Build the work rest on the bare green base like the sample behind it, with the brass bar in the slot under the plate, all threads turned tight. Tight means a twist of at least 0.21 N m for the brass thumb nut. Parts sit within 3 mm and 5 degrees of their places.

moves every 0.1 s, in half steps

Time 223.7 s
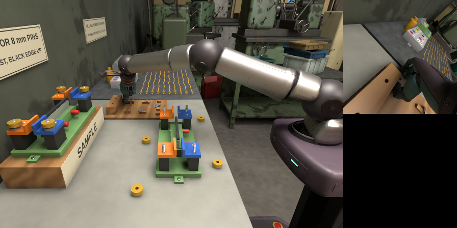C526 R449602483500600500473500596017t517524607i517570608m506544575r491540566l479539560e530531406

hold
Rt501505499i501495500
hold
Rt500505500
Rt500502500i500496500
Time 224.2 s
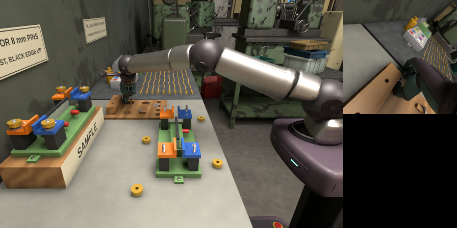C526 R449602483500600500473500596011t518529606i518565607m506544575r491540566l479539560e530531406

Ri500496500
Rt500497500i500496500
Rt500498500i500499500
Rt500502499i500498499m500500497r499500498l500500498
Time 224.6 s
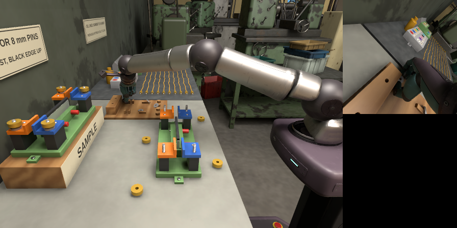C526 R449602483500600500473500596010t517527606i518562607m506543574r491540566l479539560e530531406

R502488498500498500500r500500497
R502468498500494500500t500504499i500497499m500500497l500500497
R512446490500478500500t500503499i501496499m500500497r500500497
R527428472500456500500m500500497r500500497l500500498
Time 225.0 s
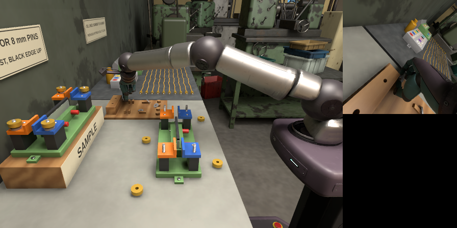C526 R449598482500600500469500595008t518530606i518563608m506544571r490540563l479539557e531528405

R542428454500434500500t500503499m500500497l500500498
R548440441500418500500i500495498m500500497r500500497l500501498
R555454434500410500500
R558462428500406500500m500500497r500501498l500501498
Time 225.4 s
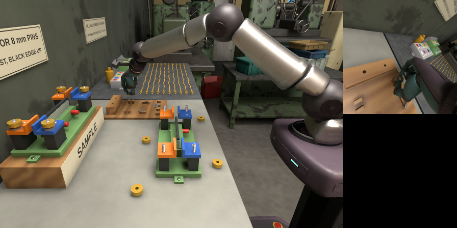C526 R456589475500600500434501575008t518530607i518563608m506544567r490540560l479540554e542506405

R563462421500404502500
R566462413500404502500
R571460410500404502500t500503498m500501499r499501499l500501499
R573460408500404502500
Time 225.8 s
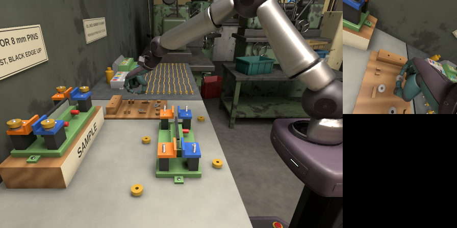C526 R466584461501600500405501532008t518530607i518562608m506544565r490541559l478541553e562492417

R573460408500404502500
R575462411500404502500
R575464411498404500500
R575464411498404500500
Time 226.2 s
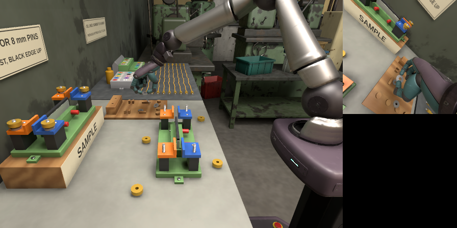C526 R478578447500600501402500479009t518530607i518562608m506545564r490542558l478541553e578488426

R573466412498404500500
R570470418498404500500
R566478428498404500500
R559486436496404499500
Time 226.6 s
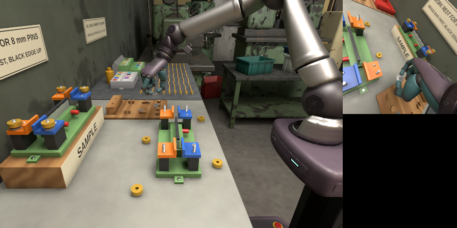C526 R488573433499600501426500432009t518530607i518562608m506545564r490542558l478541553e585488430

R554496442496408497500
R551512447498418498500
R541526458498436498500
R527534472498456498500
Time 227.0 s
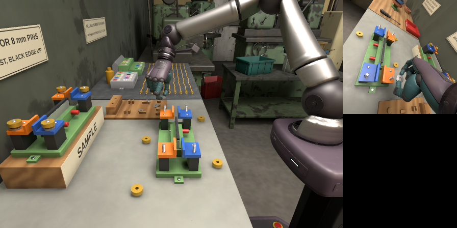C526 R496574424499600501465500406009t518530607i518562608m506545564r490542558l478541553e583491434

R514530486498474498500
R507518495
R504508499
hold
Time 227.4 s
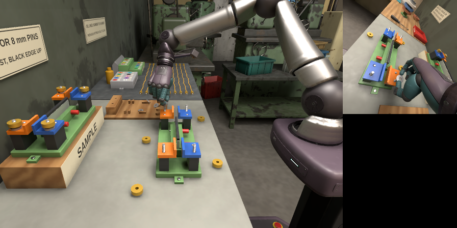C526 R498578422500600500476500403009t518530607i518562608m506545564r490542558l478541553e581494435

hold
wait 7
R501498496
hold
hold
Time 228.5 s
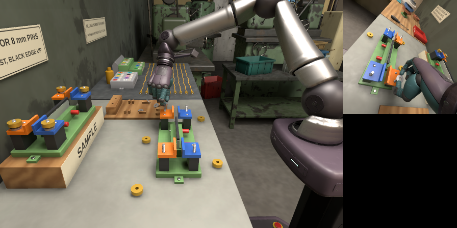C526 R497578422500600500476500403009t518530607i518562608m506545564r490542558l478541553e581494436

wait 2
R504502501
R504504501
R504506501
R504506501
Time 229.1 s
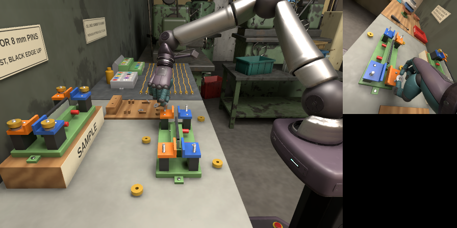C526 R498579422500600500476500403009t518530607i518562608m506545564r490542558l478541553e581494436

R502506500
R502506498
R502506498
R502506498
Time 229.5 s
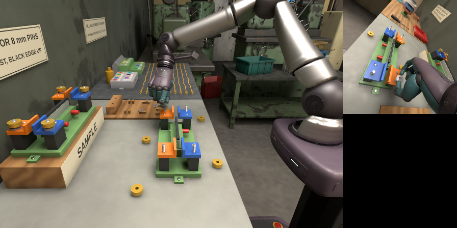C526 R498580422500600500476500403009t518530607i518562608m506545564r490542558l478541553e581494436

hold
R502502498
hold
hold
R502508498
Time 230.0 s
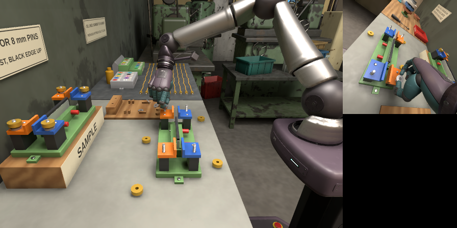C526 R498581422500600500476500403009t518530607i518563608m506545564r490542558l478541553e581495436

R502516498
R502522498
R502520498
R502514498
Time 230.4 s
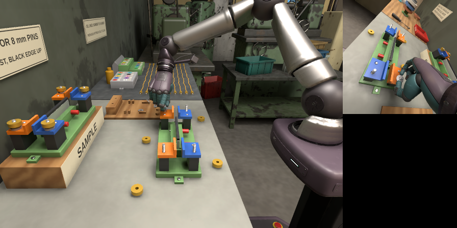C526 R498584422500600500476500403009t518530607i518563608m506545564r490542558l478541553e580496437

hold
hold
hold
hold
Rt499502499i500498499
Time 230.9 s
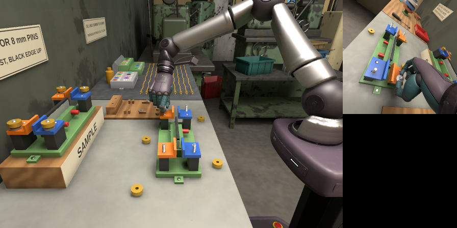C526 R498585422500600500476500403009t518530607i518563608m506545564r490542558l478541553e580496437

Rt501500500i500499500
Rt500498500i500502500
Rt500495501i499505500
Rt499492500i499509500m500499502r500500502l500500501
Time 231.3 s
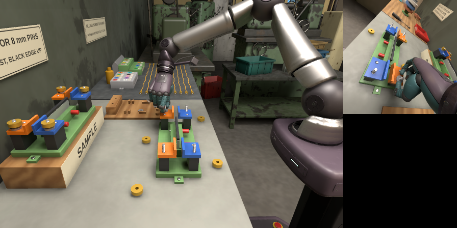C526 R498585422500600500476500403013t517527607i517566608m506545565r490542558l478541553e580496437

Rm500499505r500499504l501498503
Rt499497499m500500506r500500504l500499503
Rm500500506r500500504l501497504
Rm500500505r500501503
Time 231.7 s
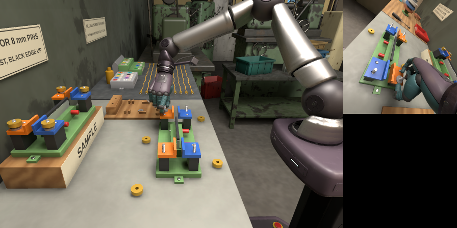C526 R498585422500600500476500403021t516522607i517571608m506544571r490541563l478539557e580496437

Rr500500502l501499503
R502488500r500500502
R502468500m500500501
R494456509500504500500r500499501l500501501
